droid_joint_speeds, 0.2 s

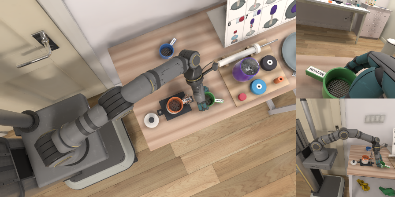R joints -9 63 4 51 129 -80 -21, 635 -40 826, 45 -27 -85, -51 -86 0, 58, tips 13 4 105, 18 75 105, 3 74 105. Torso joints 467. Base. Camera 349 -93 1819, 7 15 -99, 92 -39 0

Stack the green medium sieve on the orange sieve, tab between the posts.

[0.00, -0.04, 0.00, 0.02, 0.00, -0.01, -0.02, 0.50, 0.005, 0.019, 0.000, 0.000, -0.012, 0.000, 0.000, -0.008, 0.000, 0.000, 0.000, 0.000, 0.00]
